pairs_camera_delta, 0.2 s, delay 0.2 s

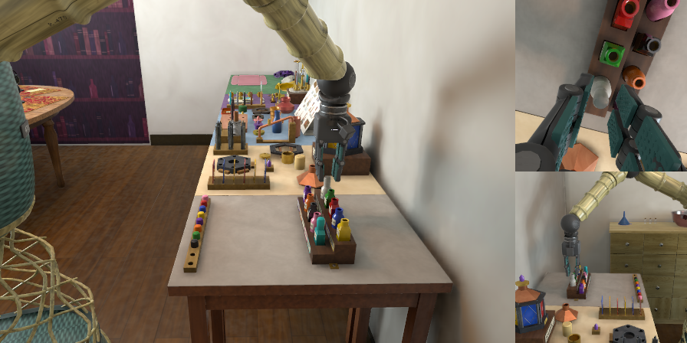R 178 0 949, 0 92 39, -100 1 -2, 28. Camera 494, 0 -92 -39

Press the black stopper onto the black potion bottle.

position x=-24 y=-18 z=-21 rotation rx=+0.0 ry=+0.0 rz=-0.1
